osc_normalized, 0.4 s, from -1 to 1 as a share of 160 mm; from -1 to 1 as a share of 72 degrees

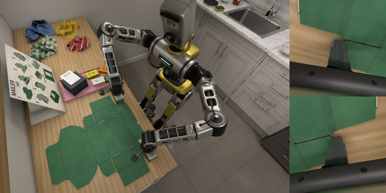R 422 -84 13, -2 -8 -100, -21 -97 9, 0. L 503 297 13, 2 8 -100, -21 -98 -8, 0. Base. Camera 700 410 864, -43 -39 -81, -75 66 7

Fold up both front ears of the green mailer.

[0.010, 0.060, 0.219, -0.008, -0.001, -0.002, 1.00, -0.017, -0.064, 0.220, 0.009, 0.004, 0.004, 1.00, 0.000, 0.000, 0.000]
